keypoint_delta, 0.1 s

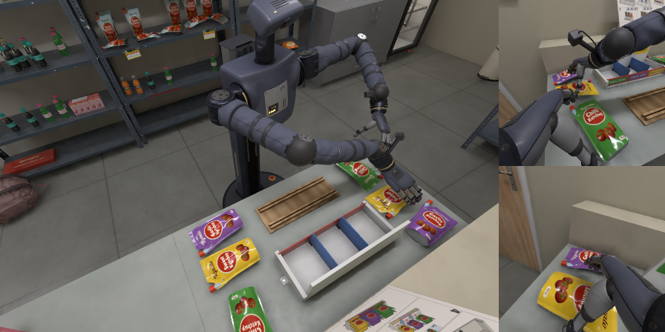R 551 765 546, 41 90 17, 51 -7 -86, 96, tips 15 -19 119, 21 113 120, 4 113 121, -12 114 117, -28 111 97. L 468 720 740, -48 82 -30, -48 4 88, 96, tips 16 19 119, 21 -113 120, 4 -114 121, -12 -114 117, -28 -111 97. Base. Camera 1658, -4 75 66, 100 5 0

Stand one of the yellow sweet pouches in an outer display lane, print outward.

R500520500501502497499499496t500500500m501500500 L500500500t500500500i500500500m500500500r500500500 B500500500
